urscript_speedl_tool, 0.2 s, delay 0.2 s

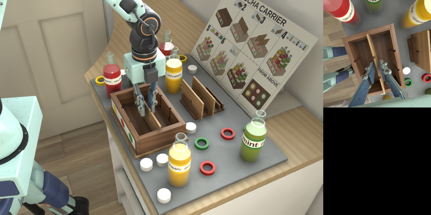R -42 654 707, 0 100 1, 90 0 43, 18. Base. Camera 738, 0 68 73, 100 0 0

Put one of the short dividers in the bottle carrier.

speedl(in_tool([0.004, 0.002, -0.034, 0.00, 0.00, 0.00]), a=5)
rq_move(214)
set_base([0.000, 0.000, 0.00])
